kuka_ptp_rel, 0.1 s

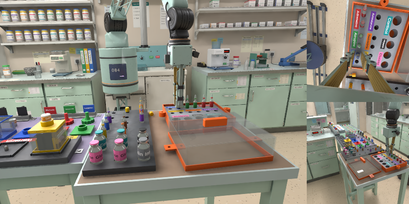R joints -23 55 99 0 26 -66, 766 316 62, 0 0 -100, 100 -1 0, 27. Torso joints 264. Base. Camera 1572 137 306, -96 8 -29, 9 100 -3

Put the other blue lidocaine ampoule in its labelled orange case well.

PTP_REL {A1 0.00, A2 -1.25, A3 0.15, A4 0.01, A5 1.09, A6 -0.01}
